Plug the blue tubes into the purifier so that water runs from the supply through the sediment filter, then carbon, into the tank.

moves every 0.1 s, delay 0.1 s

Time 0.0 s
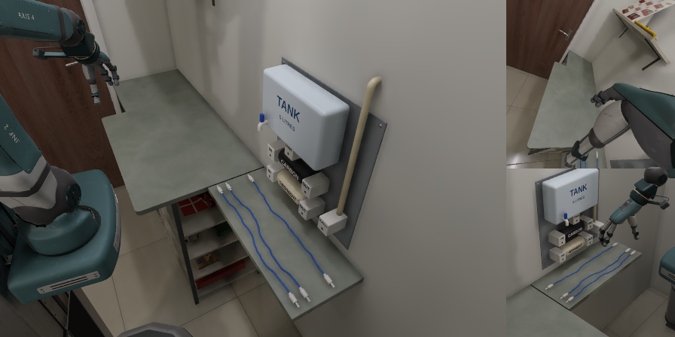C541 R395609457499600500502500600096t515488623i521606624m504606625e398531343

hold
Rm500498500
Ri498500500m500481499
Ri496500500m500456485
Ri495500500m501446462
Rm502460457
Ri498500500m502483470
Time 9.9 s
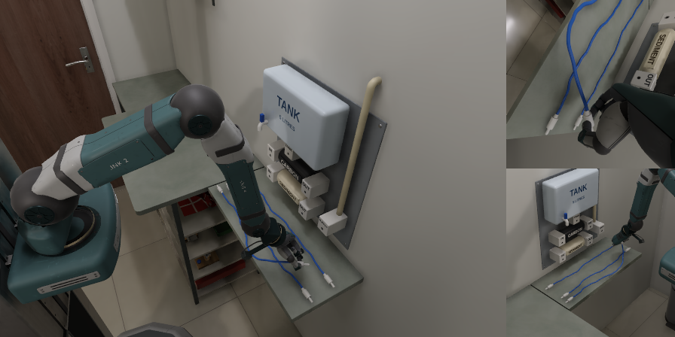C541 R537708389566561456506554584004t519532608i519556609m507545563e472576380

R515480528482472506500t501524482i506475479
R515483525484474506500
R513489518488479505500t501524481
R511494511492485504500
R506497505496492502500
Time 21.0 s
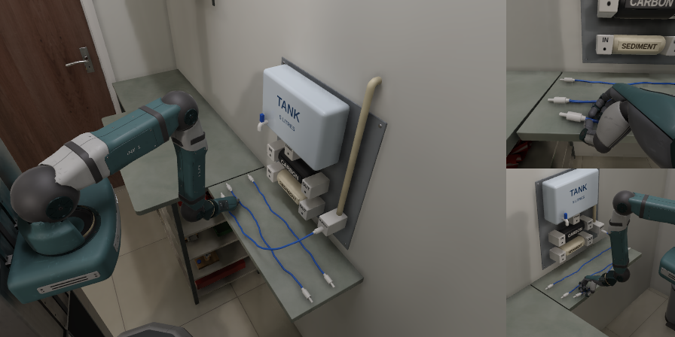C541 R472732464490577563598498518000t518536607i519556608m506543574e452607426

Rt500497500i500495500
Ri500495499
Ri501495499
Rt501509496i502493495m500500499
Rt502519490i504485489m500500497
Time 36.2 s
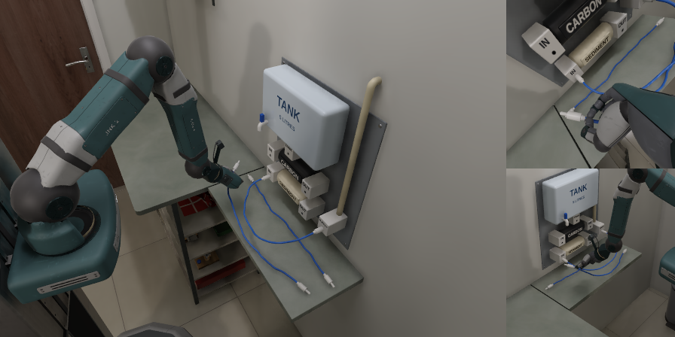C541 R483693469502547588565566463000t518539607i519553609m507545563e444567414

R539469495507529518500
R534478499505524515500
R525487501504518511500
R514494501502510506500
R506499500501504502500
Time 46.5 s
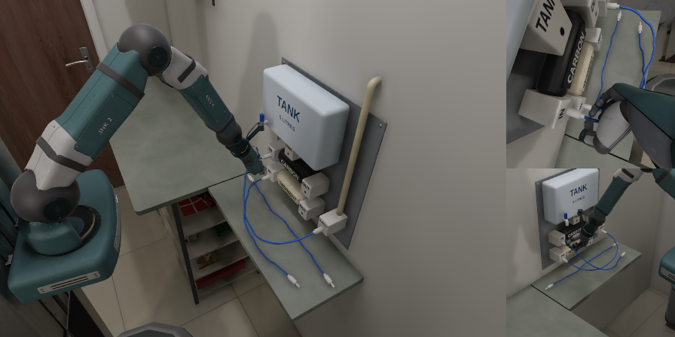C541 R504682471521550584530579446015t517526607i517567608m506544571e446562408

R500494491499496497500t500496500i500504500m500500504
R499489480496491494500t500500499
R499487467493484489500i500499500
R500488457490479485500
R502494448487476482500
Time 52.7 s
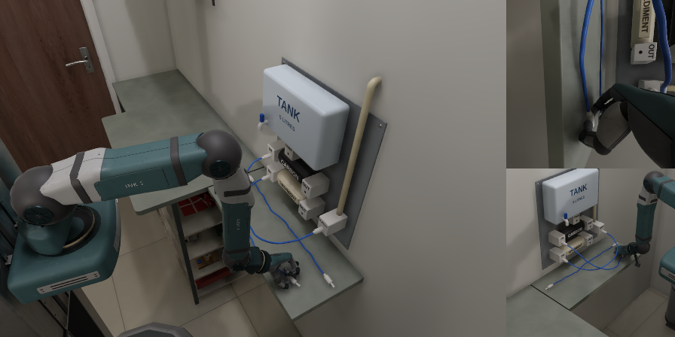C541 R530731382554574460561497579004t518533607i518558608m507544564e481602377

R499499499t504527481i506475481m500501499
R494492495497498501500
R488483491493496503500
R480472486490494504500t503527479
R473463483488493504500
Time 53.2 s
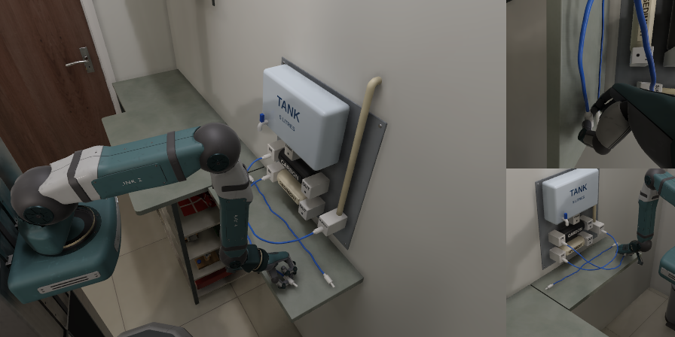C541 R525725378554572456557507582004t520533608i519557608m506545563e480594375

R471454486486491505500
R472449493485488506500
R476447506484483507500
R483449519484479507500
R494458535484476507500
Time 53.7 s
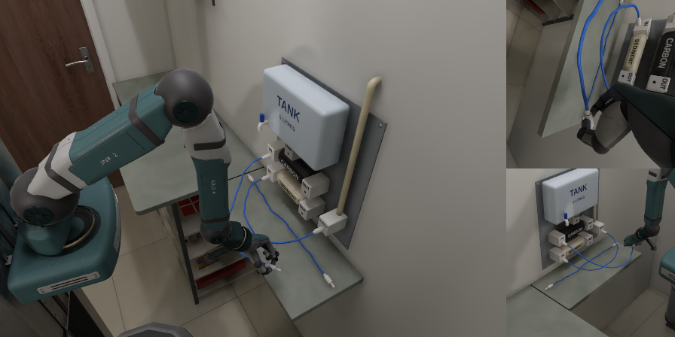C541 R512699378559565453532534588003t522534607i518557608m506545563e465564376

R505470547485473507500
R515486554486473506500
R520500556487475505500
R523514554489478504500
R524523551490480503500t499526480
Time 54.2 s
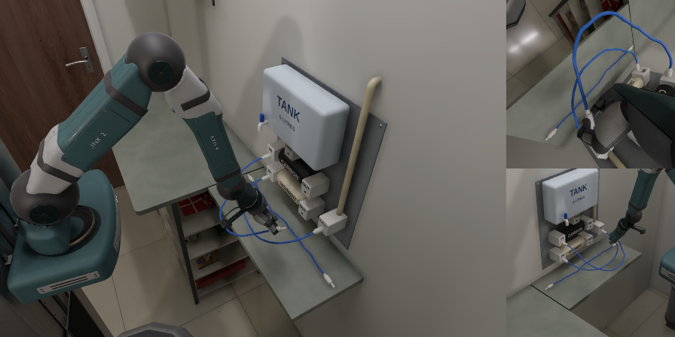C541 R520693405572561467488557581003t522534607i518557608m506545563e459561387

R524529545491482503500
R522530538492484503500
R518525528493487502500
R513518519495490501500
R507509510
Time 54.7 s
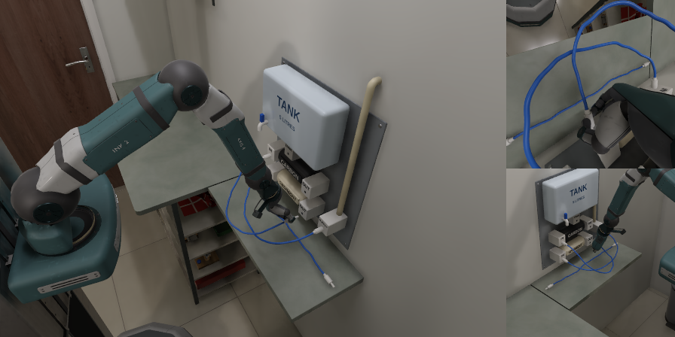C541 R532707422576561478466567566003t522534607i518557608m506545563e466577397

R502503504499498500500
hold
Rt498526479
R499499500
hold
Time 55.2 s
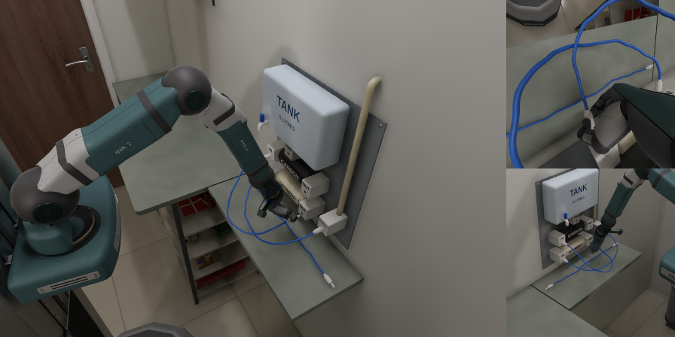C541 R532708423577561479464568565003t521534607i518557608m506545563e466578397

hold
R500500500
hold
hold
hold
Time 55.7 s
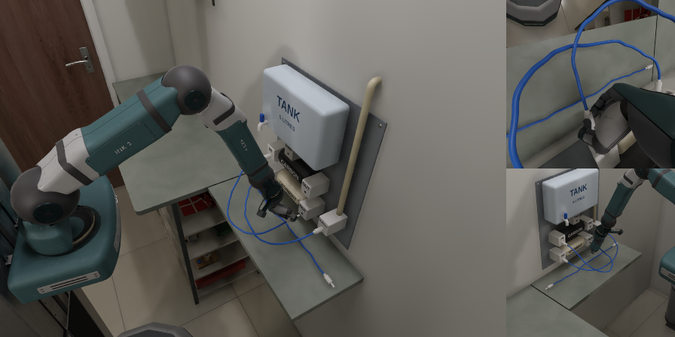C541 R532708423577561479465568565003t520534607i518557608m506545563e466578397

hold
hold
hold
R501501502499500502500
R503501504497500505500
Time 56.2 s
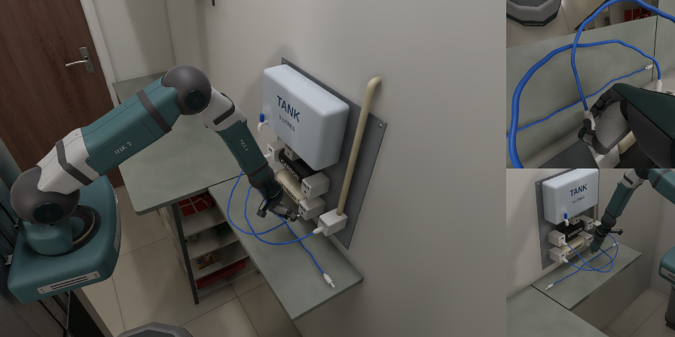C541 R532708424576561479464567564003t520534607i518558608m506545563e466578398

R503501505497500506500
R503501504497500505500
R502500503498500503500
Rt499525480i506475480
hold
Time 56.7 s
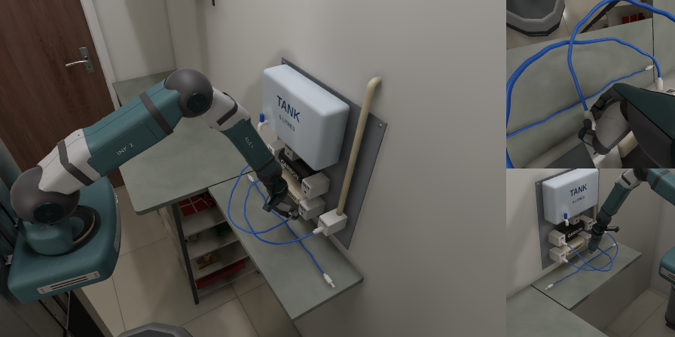C541 R533708425572566476459567562002t520534607i518558608m506545563e466580398

hold
R501501499
R502501499
R503500500
R503500502
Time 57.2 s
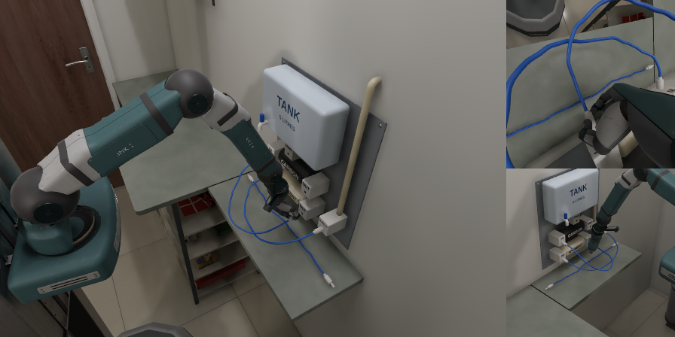C541 R534708425572566476459567562002t519534607i518558609m506545563e467581398

R503500502
R503500502
hold
hold
hold
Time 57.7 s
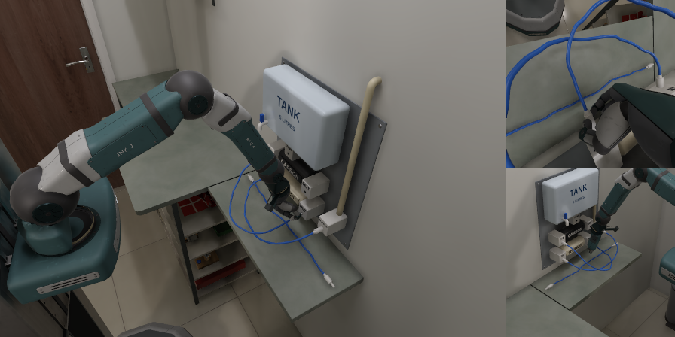C541 R535708426572566476459567562002t520534607i518558609m506545563e467581398

R499500500
R497500499t499525480i506474479
R496501498
R497500498
R498500498
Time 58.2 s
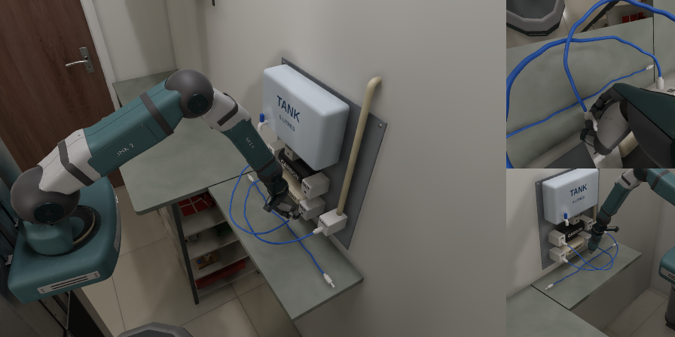C541 R533709425572566476459567562000t513536605i519558609m506545563e467580398

R499500499t504522484
hold
hold
Rt510520487
hold
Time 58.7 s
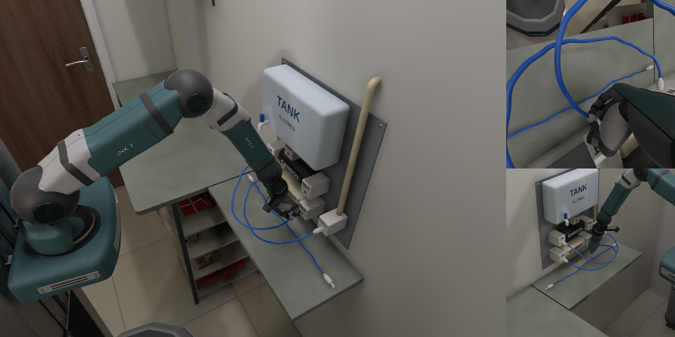C541 R533709425572566476459567562000t508538604i519556609m506545563e467580398

hold
hold
Rt512521486i505476479
hold
R501501498501502499500
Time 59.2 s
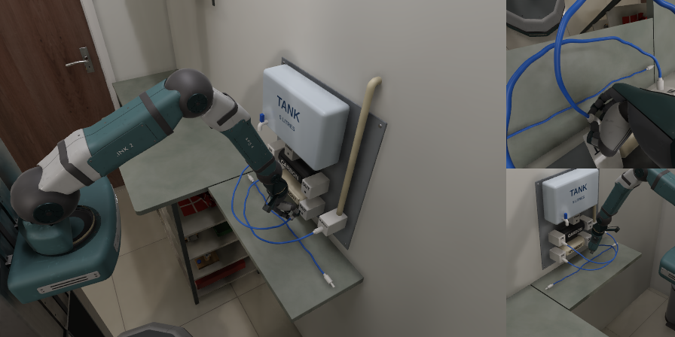C541 R533709425572566476459567562000t508538604i519556609m506545563e467580398

R504504495504506496500
R506506493507508494500
R507507493508509493500
R505506494506507494500t513521486
hold
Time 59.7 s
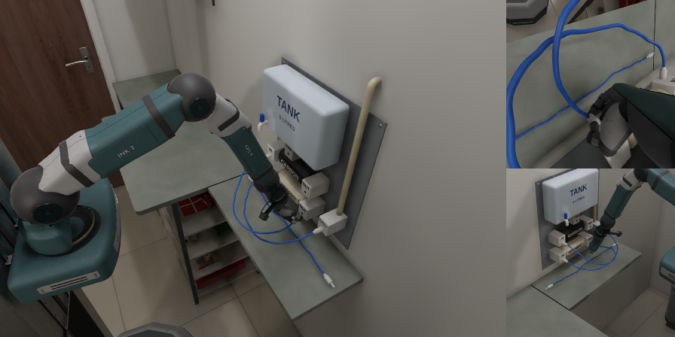C541 R536711422574562474473563573000t508538604i519556609m506545563e468582397

hold
R500499500500500500500
hold
Rt513522486
hold
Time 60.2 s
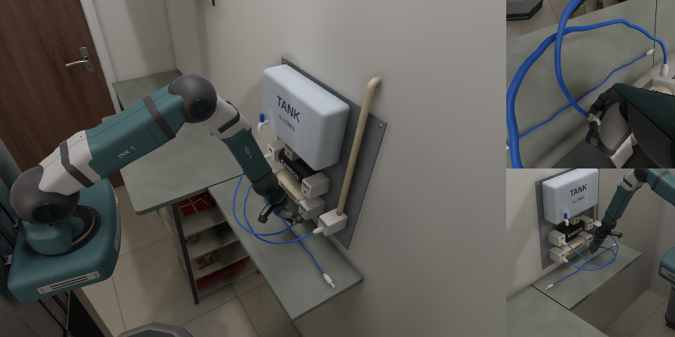C541 R536711422574561473474563573000t510537604i519557609m506545563e468582397

hold
hold
hold
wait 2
Rt513522486
hold
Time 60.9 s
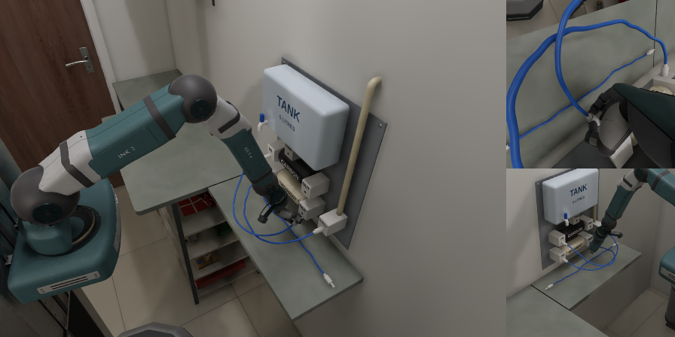C541 R536711422574561473474563573000t511537604i519557609m506545563e468582397

R499496501
R496488501
R495486501
R498492501t509524485i506475478
R502498502
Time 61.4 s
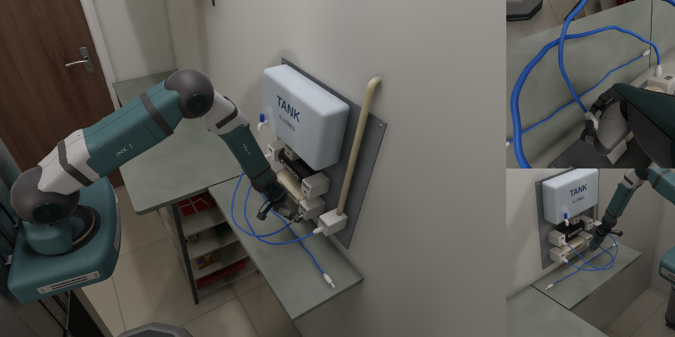C541 R535707422575561474474563573002t519534606i519557609m506545563e467579396

R503501502
R503501501
R502500501i506477480
R502500501
hold
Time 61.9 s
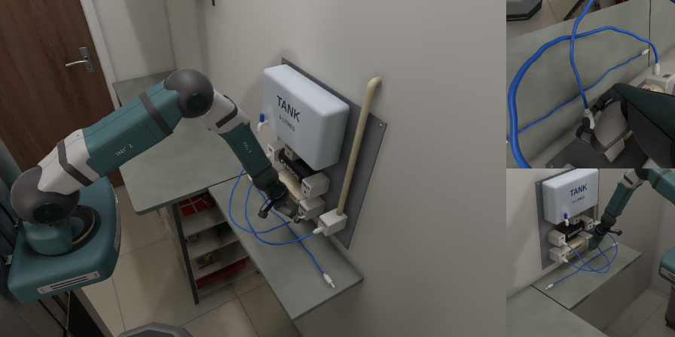C541 R536707423574561474474563573002t524534606i519556608m506545563e467579397

hold
hold
hold
Rt498525484
hold
hold
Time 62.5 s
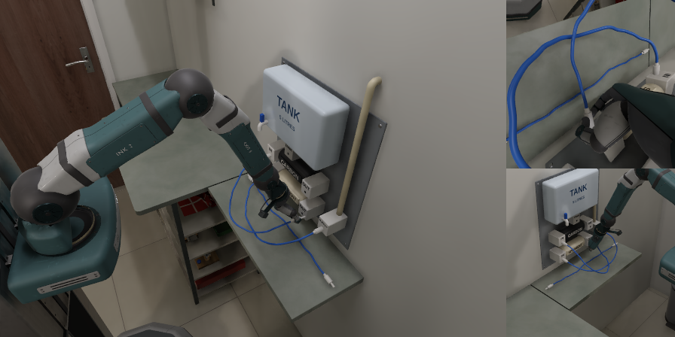C541 R536707423574561474474563573002t525534606i519556607m506545563e467580397

hold
R498499499
R495499498
R495500497
R497500498t497525484
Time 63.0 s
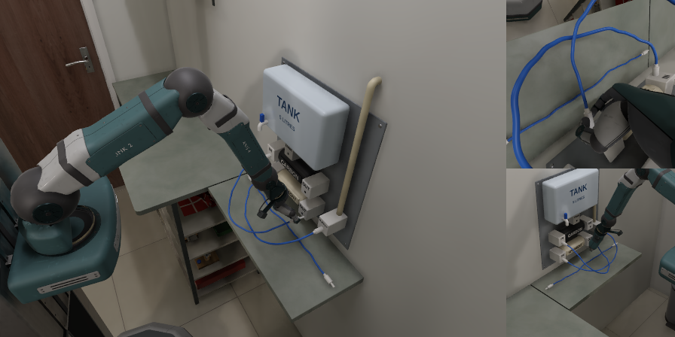C541 R535707422574561474474563573002t525534607i519556607m506545563e467579396

R498500499
hold
hold
hold
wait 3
R499500501498498501500t496522486i505478482
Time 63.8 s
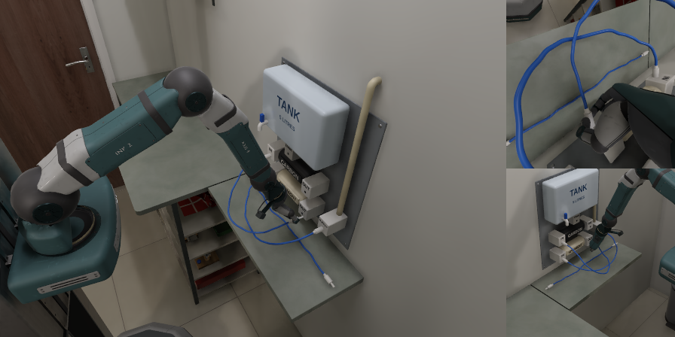C541 R535707422574561474474563573002t524534607i519556608m506545563e467578396

R499501502497496502500t496521487i505480483
R498501503495495504500t496519488i505481485
R497501504494493506500t496518489
R497501505494493506500i504482486
R498501504495494505500t497517490
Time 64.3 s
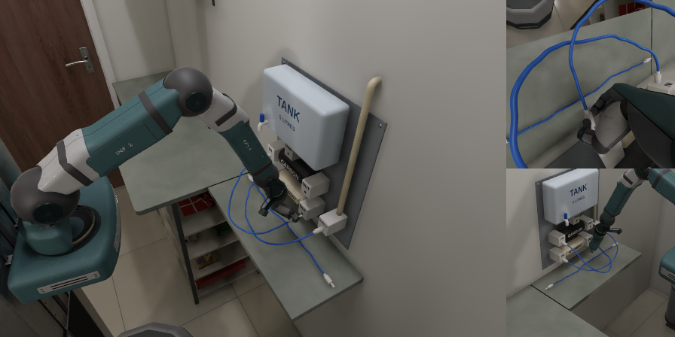C541 R533708424573564475464566565003t520533607i518557608m506545563e466579398

R499501502497496503500i504482487
R499500501t500516492
Rt502515493
hold
hold
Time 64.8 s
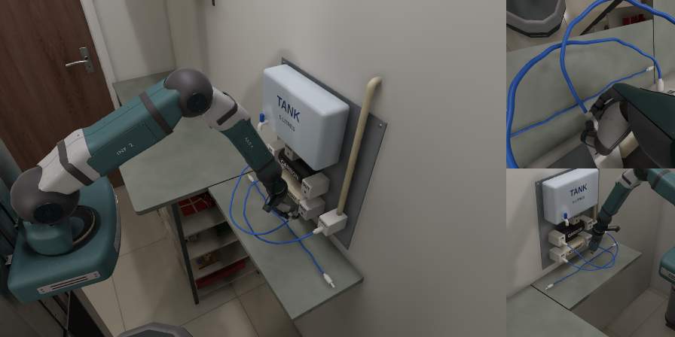C541 R533708425571566476458567561002t516534606i519557608m506545563e466580398

hold
R502500498
R504499496500501500500
R504499495
R503500497500501500500
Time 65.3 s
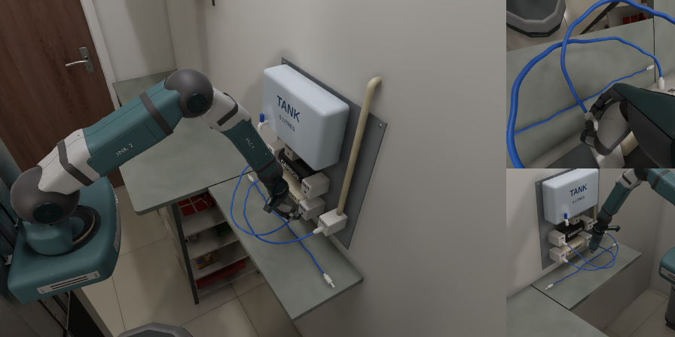C541 R534708423571566475459567562002t516534606i519557608m506545563e467580397

R503501499
R502501501
R502501502
R502502502
R502501502
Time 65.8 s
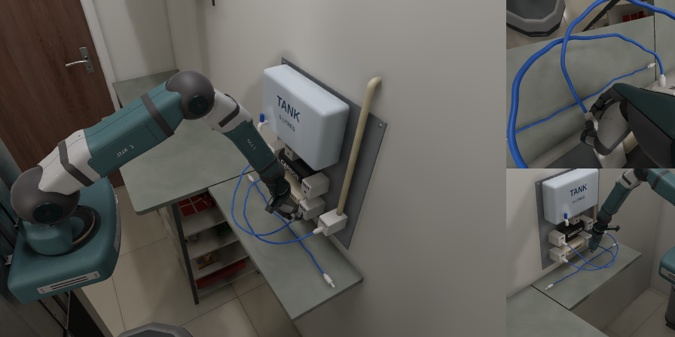C541 R535709424571566475459567562002t516534606i519557608m506545563e467581398

R502501502
R503500502t503515493i504483487
hold
hold
hold
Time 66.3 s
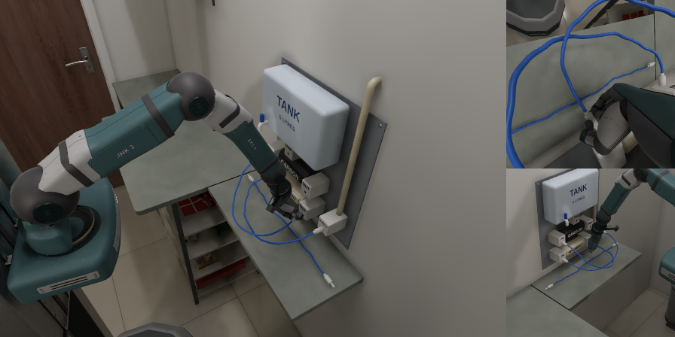C541 R536709424571566475459567562002t517534606i518557608m506545563e468582398

hold
Rt502513494i504484488
Rt501510496i503486490
R500499501500499500500t502508497i503488492
R499498502t501507498i502489493
R499497503t501506498i502490493
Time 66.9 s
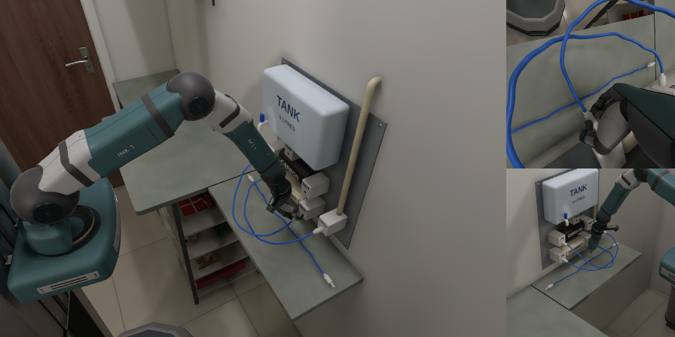C541 R536708425571566476459567561003t517533606i518557608m506545563e467581398

R500497503
R500498502t500506498i502491494
Rt500505498
hold
hold
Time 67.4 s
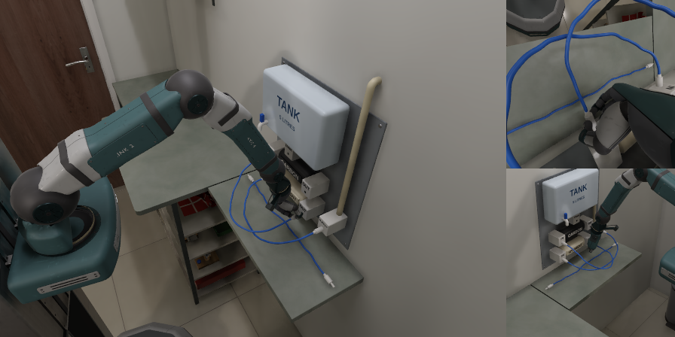C541 R535708425571566476459567561004t518533607i518557608m506545563e467581398

R501499501t501512495i503487491m500499501
R502499502500499500500t502520489i505480485
R505499503t503524485i506477481
R508499504
R511498506i506476481m500501499
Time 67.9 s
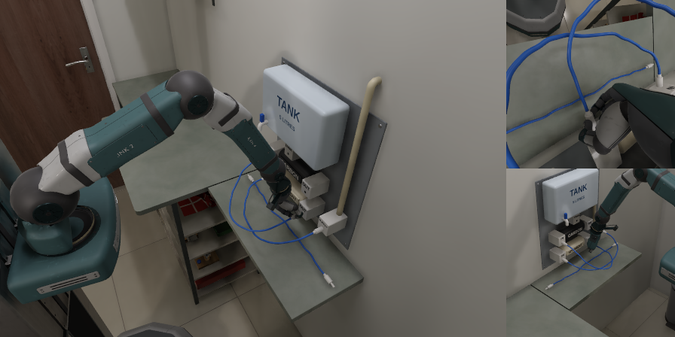C541 R536708426571566476458567561002t520534606i518557608m507544564e467582398

R513497507t501523487
R513497506
R514496507t500524485i505477484
hold
hold
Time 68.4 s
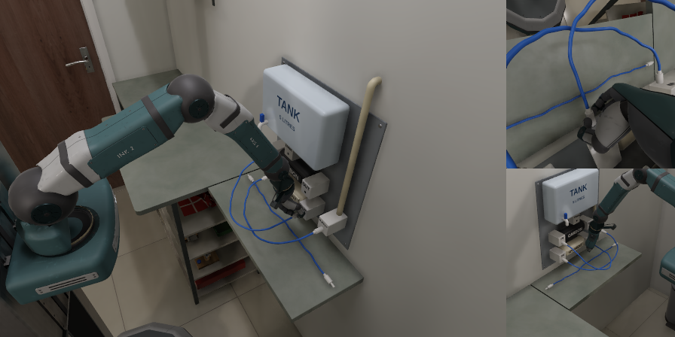C541 R538708427571566476457567560001t522535605i519558608m506545563e468584399

hold
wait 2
R506498503
R501500500501501499500t499517490i503481488
R499500499t500506497i501493497
R497500498501501499500t501499500i500501500
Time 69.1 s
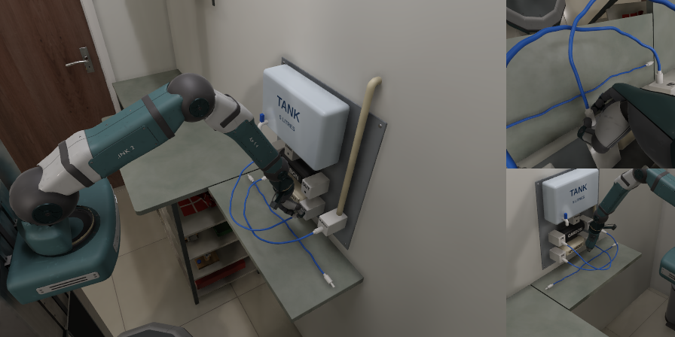C541 R538708427572566476458567561002t521535605i519558608m506545563e467582399

R492500495502502498500t501497501i500503500
R486500491502502498500i500502499
R483499490502502498500
R485499491502502498500t500500499
R491500495502502499500t498501499i499502500m500499505
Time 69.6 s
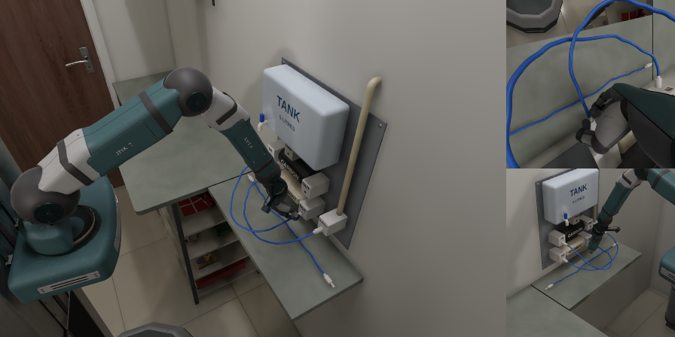C541 R532707424573564476463567565006t522532606i519560608m506545563e466578398

Rt497501500m500500506
R500500499500500500500t497500500m500500506
Rm500500505
Rt498499501m500499505
Rt499505501i501495500m500499504
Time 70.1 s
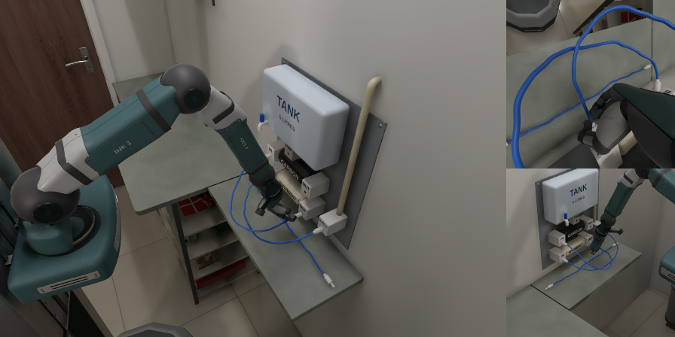C541 R530707423574563476464566566007t519532606i518562608m507544571e465577397

Rt499505500
R500501500i501495500
Ri500495500
Ri500495500
Rt500501500i500494499
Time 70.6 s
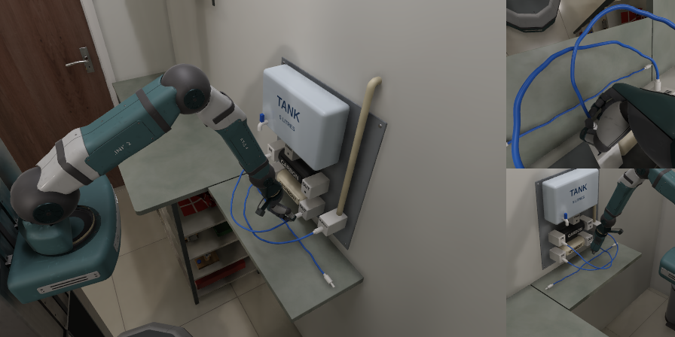C541 R531708423574563476464566566000t518537606i519555609m507544574e466578397

Rt500497500i501494499
Ri501494498
Rt501508495i502491494m500500499
R501499500t502519490i504485488m500500497
R502498500t503525484i505479482
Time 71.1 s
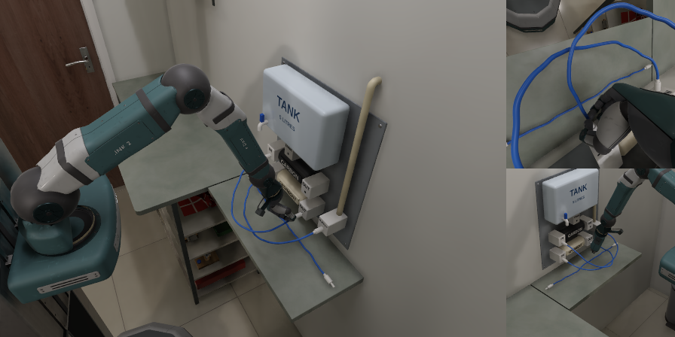C541 R531708423574563476464566566000t518535606i519552608m507544573e466578397

R505498502m500500497
R508498504m500500497
R510498505m500500497
R513498506m500500497
R515497507m500500497
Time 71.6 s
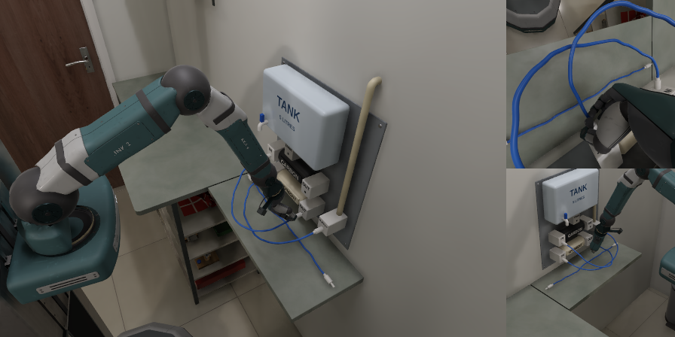C541 R532707423573564476464566565000t518537605i519553608m507544568e466579397

R516497508m500500497
R517498508m500500497
Rt503523486m500500497
Ri505478484m500501498
R515497507
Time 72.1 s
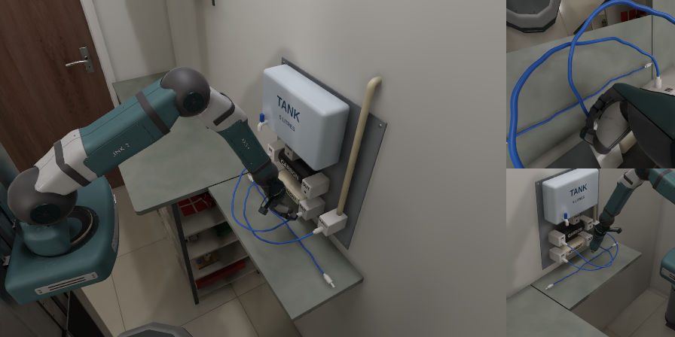C541 R532707423573564476463566565000t518537604i519553607m507544563e466579398

hold
R516497508
R517497509
R518498509
R519498509
hold
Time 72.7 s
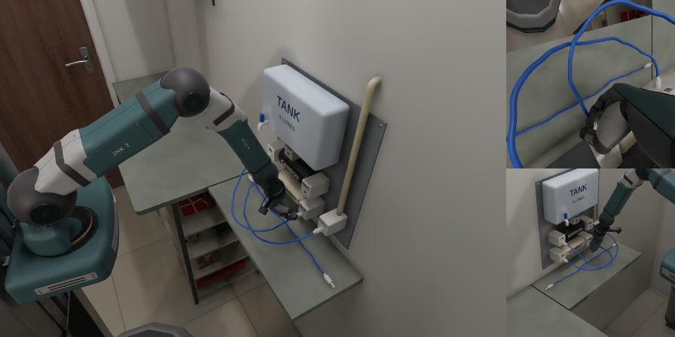C541 R533708424573564476463566565000t518537604i519553607m507545563e467580398

hold
hold
R511497504t502521488i504480486
R505497502t502520489i504481487
R500498499t502519490i504481488
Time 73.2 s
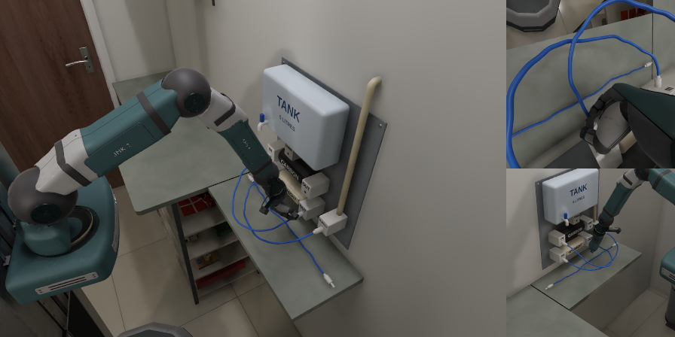C541 R533708424574564476464566565000t518537604i519553607m507545563e466579398

R496499497i504482488
R497499498t502517491i504483489
Ri504483488
Rt502517490
hold
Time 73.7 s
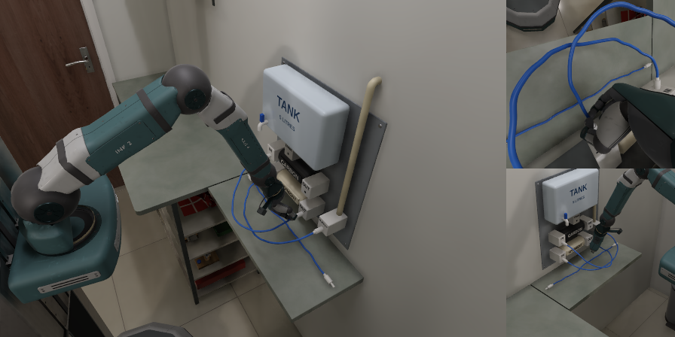C541 R532707424574563476464566566000t518537606i519553608m507545563e466578398

hold
Rt501511494i502490492m500500502
R501500500t500499499i500504497m500500504
Rt499489502i498514499m499499509
Rt499486501i497515500m499499509
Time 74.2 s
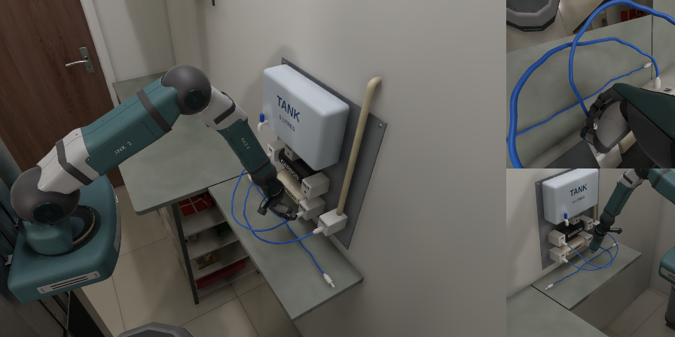C541 R532707423574563476464566566006t518532606i518562607m506544570e466578397

Rt499488501i498512501
R498499501501501500500t500495499i499504500
R493492503503504500500t500499500
R486483505506509501500
R478472509509515501500
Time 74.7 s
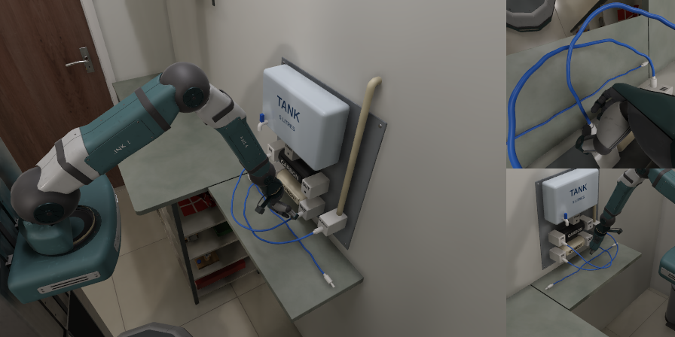C541 R529704425572565474468563571017t517524606i517570607m506544574e464574398

R471464512513519502500
R465459516516522503500
R462459520518524504500
R460463526519524506500
R459469531520523507500
